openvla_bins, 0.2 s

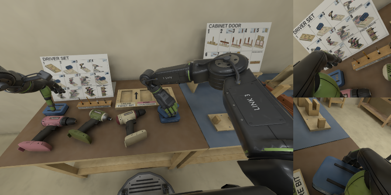R 131 55 588, 22 54 81, 67 52 -53, 70, tips 16 5 125, 21 89 126, 4 90 125, -13 90 122, -28 89 109. L -417 9 471, 0 71 71, 25 69 -68, 96, tips 15 12 123, 21 -106 124, 4 -106 125, -13 -107 122, -28 -104 102. Base. Camera 541, 0 -70 -71

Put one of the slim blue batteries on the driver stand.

128 113 143 128 106 108 147 128 128 128 128 128 128 128 128 128 128 128 128 128 128 128 128 128 128 128 128 128 255 128 128 128 128 128 128 128 128 128 128 128 128 128 128 128 128 128 128
